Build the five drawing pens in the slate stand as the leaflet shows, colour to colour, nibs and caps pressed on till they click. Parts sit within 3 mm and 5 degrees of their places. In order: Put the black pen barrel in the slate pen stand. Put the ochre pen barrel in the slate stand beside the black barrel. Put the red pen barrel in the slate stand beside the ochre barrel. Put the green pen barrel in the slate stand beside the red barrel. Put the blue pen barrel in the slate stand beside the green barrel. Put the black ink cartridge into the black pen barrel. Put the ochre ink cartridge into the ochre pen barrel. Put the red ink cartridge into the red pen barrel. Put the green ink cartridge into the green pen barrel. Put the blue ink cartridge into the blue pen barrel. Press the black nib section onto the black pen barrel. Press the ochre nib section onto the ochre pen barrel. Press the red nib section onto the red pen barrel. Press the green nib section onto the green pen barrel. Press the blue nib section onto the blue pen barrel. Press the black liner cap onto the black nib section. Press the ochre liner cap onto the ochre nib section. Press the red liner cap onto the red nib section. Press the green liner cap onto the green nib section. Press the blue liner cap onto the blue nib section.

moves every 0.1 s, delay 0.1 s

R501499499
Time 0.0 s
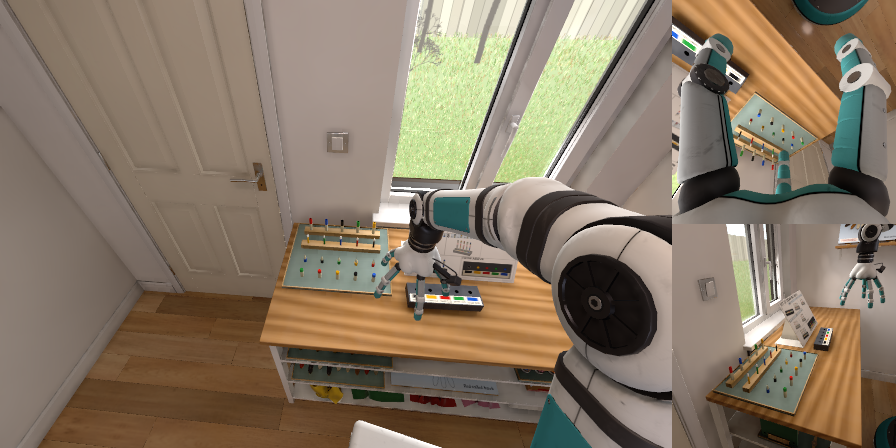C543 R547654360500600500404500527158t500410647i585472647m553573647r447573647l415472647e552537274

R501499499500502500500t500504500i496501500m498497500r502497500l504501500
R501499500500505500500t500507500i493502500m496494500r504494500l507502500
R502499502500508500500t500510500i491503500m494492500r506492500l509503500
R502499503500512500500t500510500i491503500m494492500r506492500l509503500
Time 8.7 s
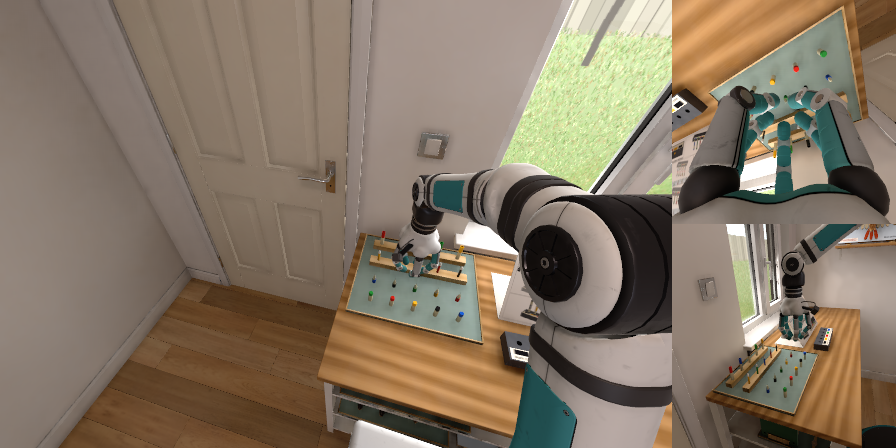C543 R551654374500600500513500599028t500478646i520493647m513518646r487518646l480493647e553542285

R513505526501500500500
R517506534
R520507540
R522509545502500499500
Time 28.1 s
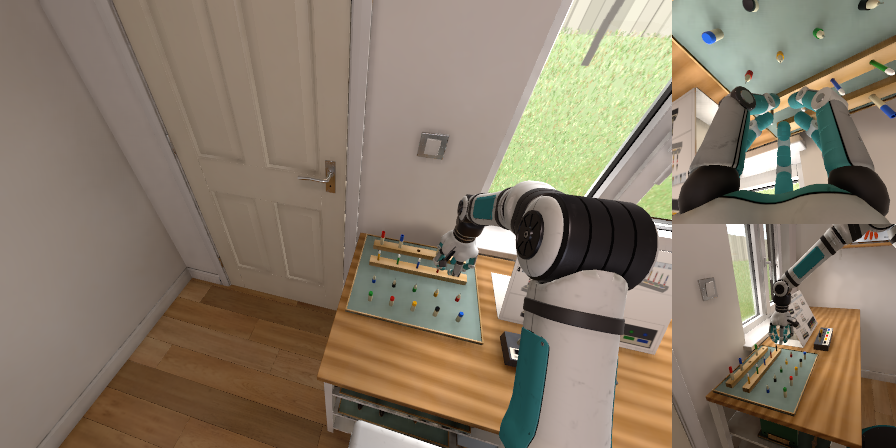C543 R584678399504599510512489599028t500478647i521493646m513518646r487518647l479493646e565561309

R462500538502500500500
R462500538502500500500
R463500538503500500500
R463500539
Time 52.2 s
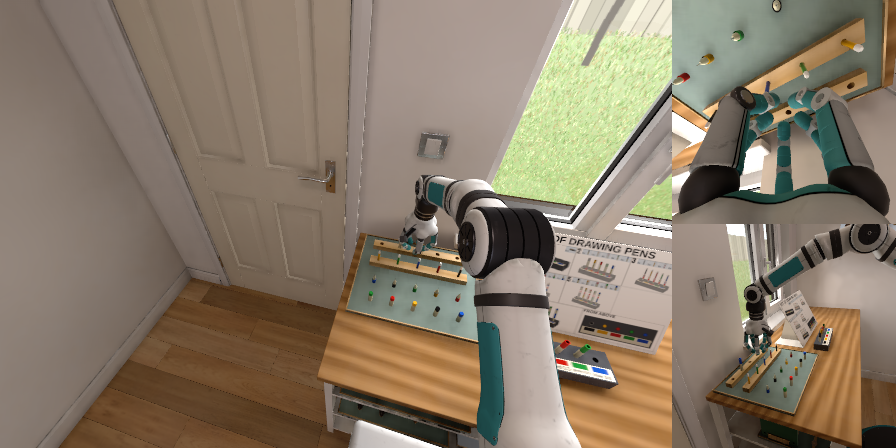C543 R564679419503600507513493599028t500478647i521493646m513518647r487518646l479493646e558576321

R491504535
R494504526
R496505517
R499503508
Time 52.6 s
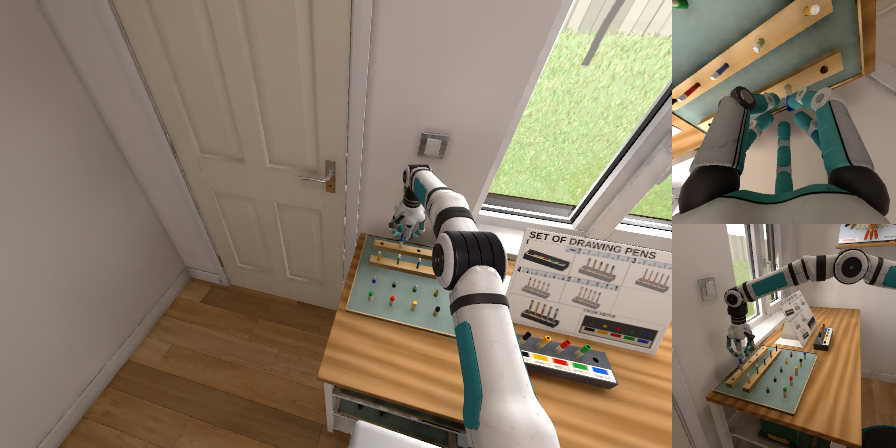C543 R559681435503600508512492599028t500478647i521493646m513518647r487518646l479493646e556601330

hold
hold
hold
R500499499
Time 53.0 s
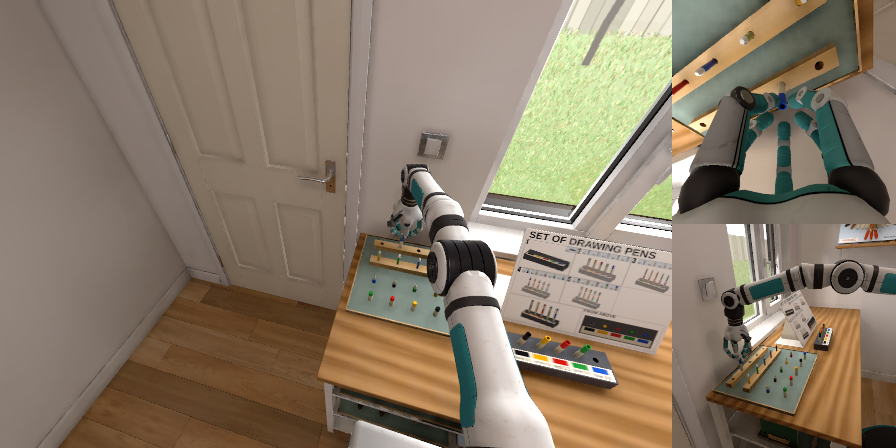C543 R559682437503600508512492599028t500478647i521493646m513518647r487518646l479493646e556602331

R501503499t500504500i498501500m498498500r501498500l502501500
R502512498t500506500i496501500m497496500r503496500l504501500
R502517498t500506500m497496500l504501500
R502516498t500506500i495502500m497496500r503496500l505501500
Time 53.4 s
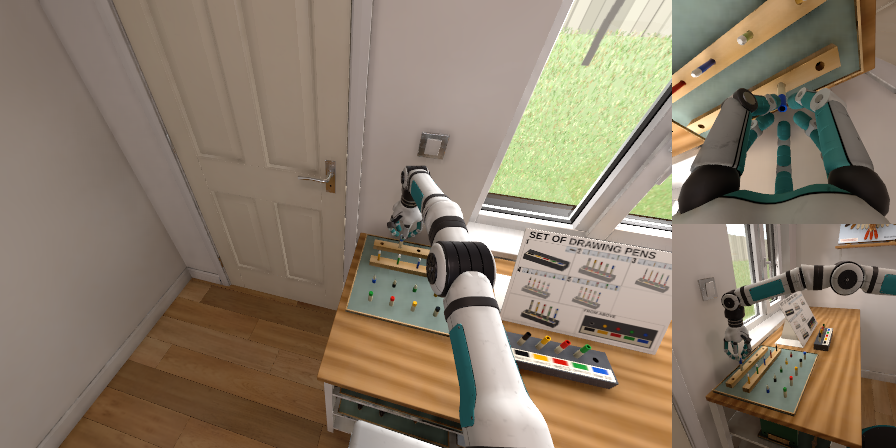C543 R559686437503600508512492599022t500482647i519494647m511515647r488516647l481494647e556605331

R501511499t500506500i496502500m497496500r503496500l505501500
R501505498t500506500i495502500m497495500r503496500l505502500
Rt500506500i495501500m497495500r503496500l505502500
Rt500501499i495501500m499499499r501499500l505502500
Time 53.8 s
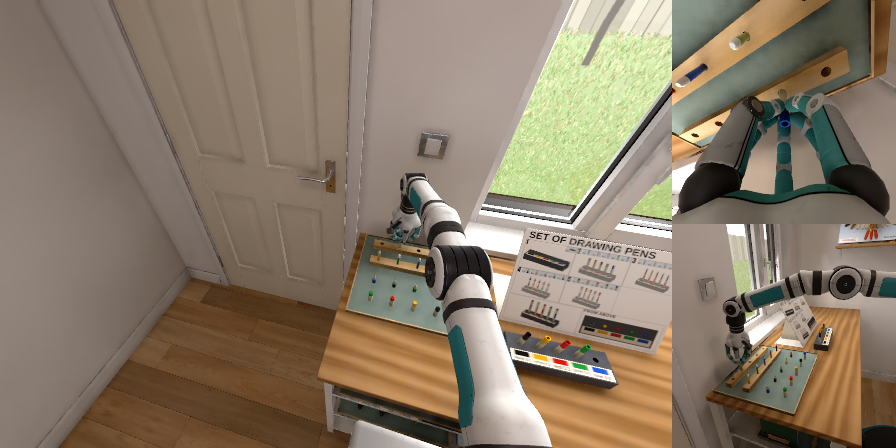C543 R560690437503600508512491599011t500489648i514496647m508511647r491512647l486496647e556606332

Ri494502500l506502500
Ri494502499l501500499
Rt500506498i495502497m496494497r504494497l506502496
Rt500509496i491503493m493490494r507490494l510503493
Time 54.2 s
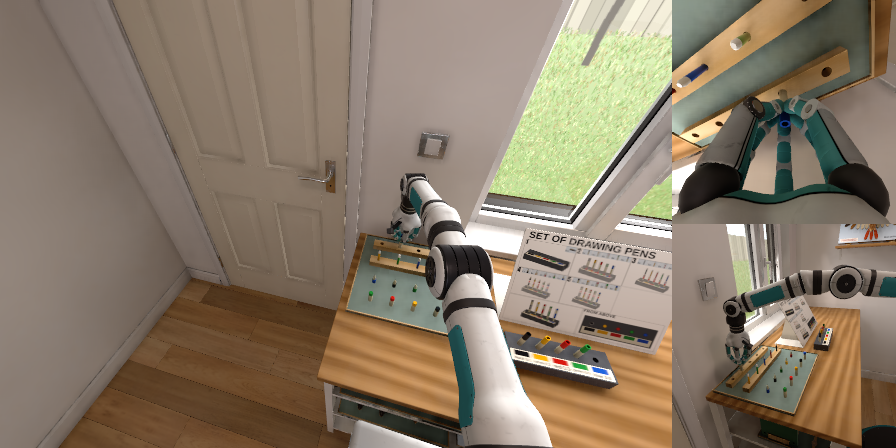C543 R560690437503600508512491599011t500489647i511497648m508512647r491512648l488496648e556606332

Rt500511494i488504491m491487492r509487491l514504491
hold
Rt500510495l512505493
R501498498m491488492
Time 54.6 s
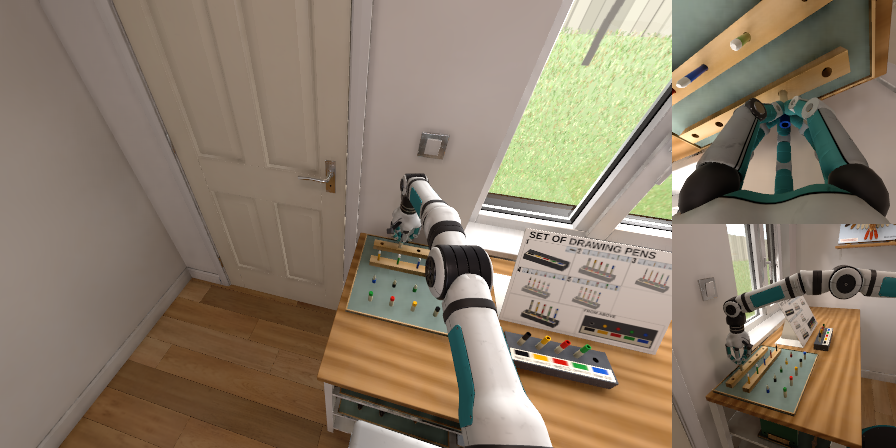C543 R560690437503600508512492599008t500491646i510497646m508510647r492511647l489496646e556606332

hold
hold
R501489498
R502478497t500509495i491503495m491489493r508490493l510505494
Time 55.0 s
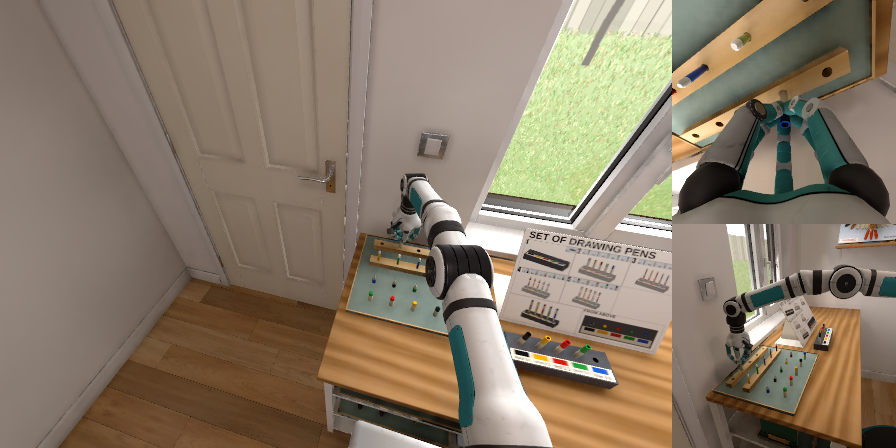C543 R560690437503600508512492599008t500491647i510497646m508510647r492511647l489496647e556605331

R504467493i492503495m492490493
R508463487t500508495i493502496r507491494l509504495
R515466478m492491493l508504495
R521474469t500508496l508504496
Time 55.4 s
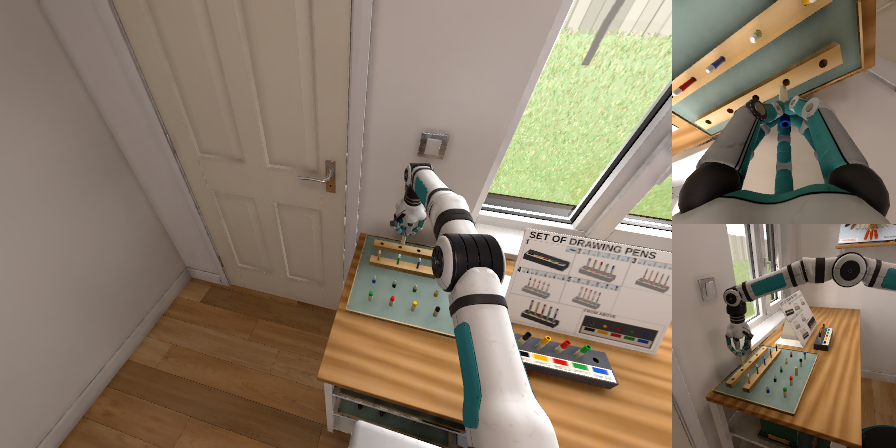C543 R562676433503600509512491599008t500491647i510497647m508510647r492511647l489496647e558589327

R526480463499501501500m492491494r507492495
R529484458l507504496
R533488456499500500500i494503496
R534491456
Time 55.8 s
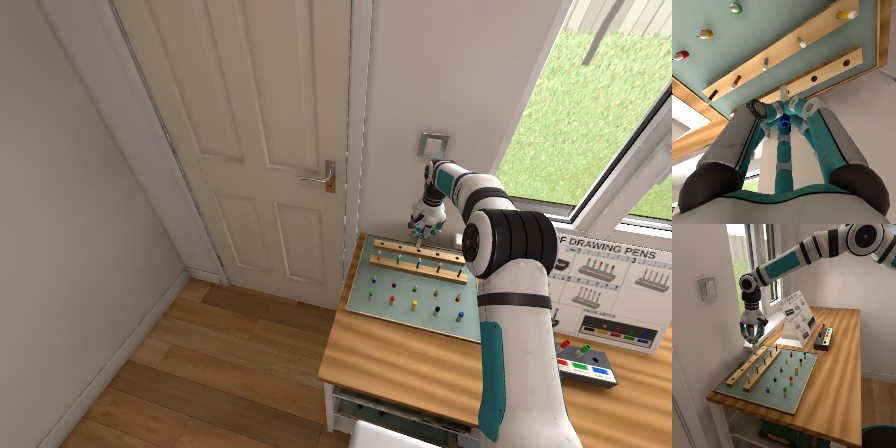C543 R574668417502600508512492599008t500491647i510496647m508510647r492512648l489497647e563568315

R534494457i494502497
R535495458499500500500r506491494l507503496
R537496458498500500500
R538498459
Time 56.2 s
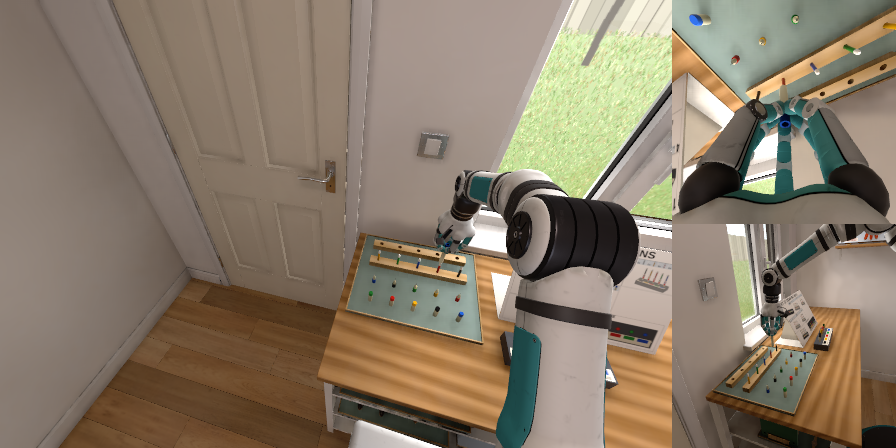C543 R589666399502600508512492599008t500491647i511497647m508510648r492512647l489497647e569557304

R540499462
R542499464
R543499465499500500500
R543499465
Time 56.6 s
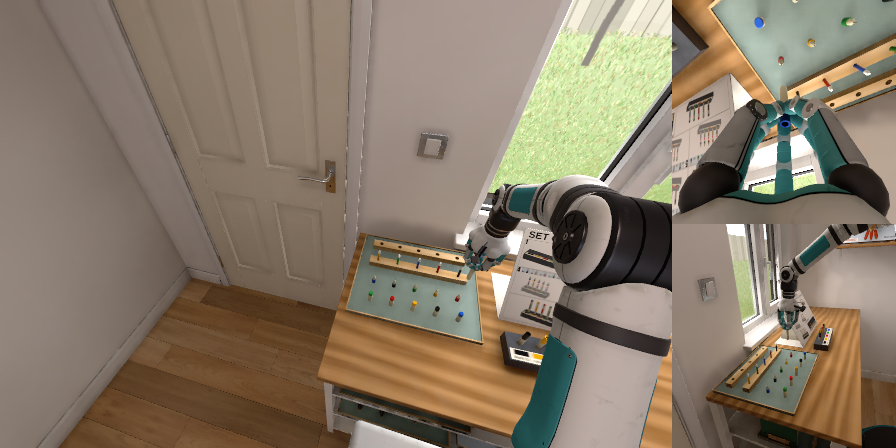C543 R605666385502600507512493599008t500491647i511497647m508510647r492511647l489496647e573553297

R543499466499500500500
R543499466
R543499465
R543499465
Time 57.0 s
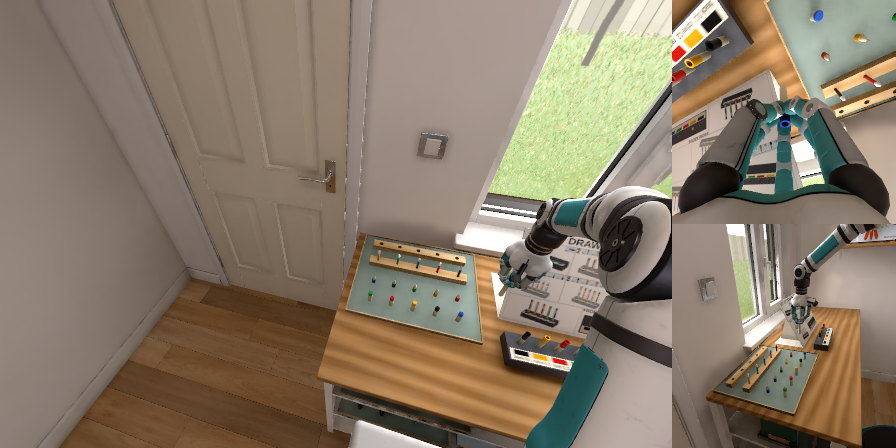C543 R624666370501600506512494599008t500491647i511497647m508510647r492511647l489496647e580550291

R543499466499500500500
R543499466
R543499466
R543499466499500499500
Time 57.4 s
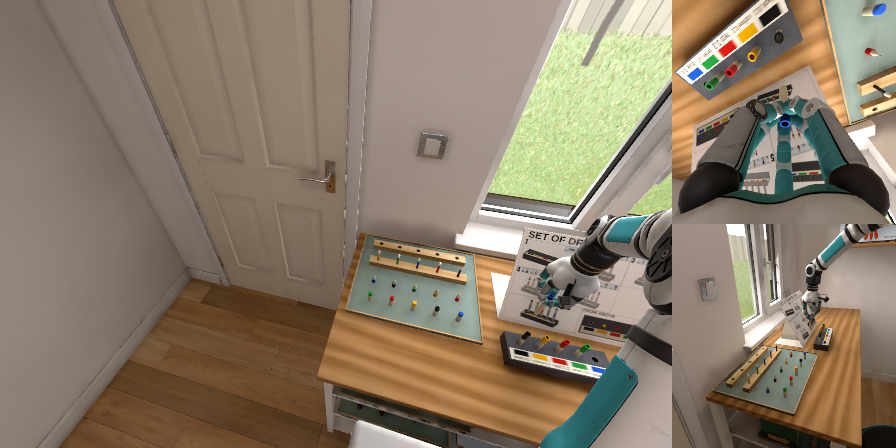C543 R643666356501600505512495599008t500491647i511497647m508510647r492511647l489496647e587550285

R543500465
R542500465
R539499469499500500500m492490492r507492494l506504496
R534499475
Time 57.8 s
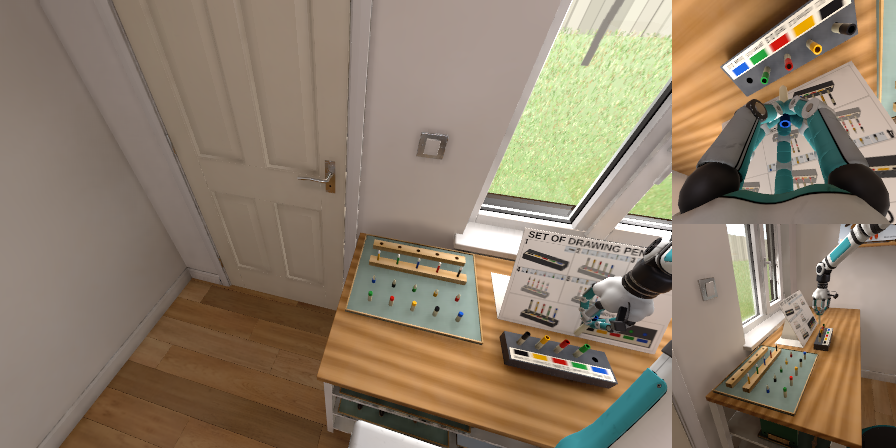C543 R663666341501600505512495599008t500491647i511497647m508510647r492511647l489496647e595552281

R527499482
R518499488
R510499493
hold
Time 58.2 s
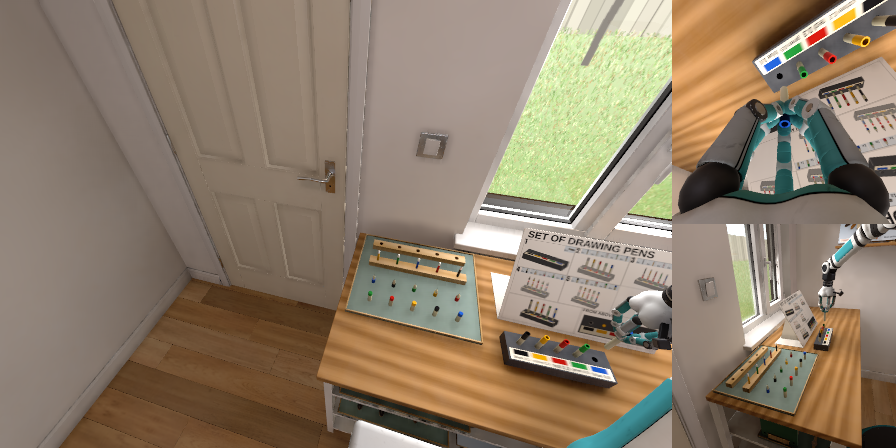C543 R675666333501600504512496599008t500491647i511497647m508510647r492512647l489497647e602555279

hold
hold
hold
R499499500
